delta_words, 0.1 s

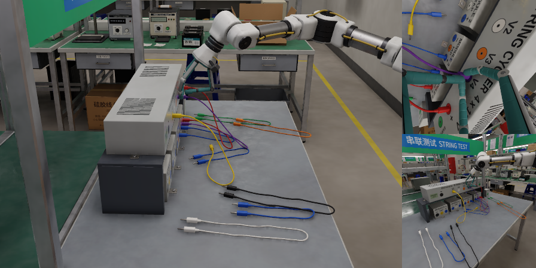R -80 482 1454, -57 82 4, -82 -57 5, 19, tips 0 -16 168, 9 -12 191, -10 -13 192. Base. Camera 1460, 0 40 92, 100 0 0

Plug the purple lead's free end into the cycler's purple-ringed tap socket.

R right 6 down 3 near 1 tipaway 0 open 2t500500500i475506493m526505493 B500500500
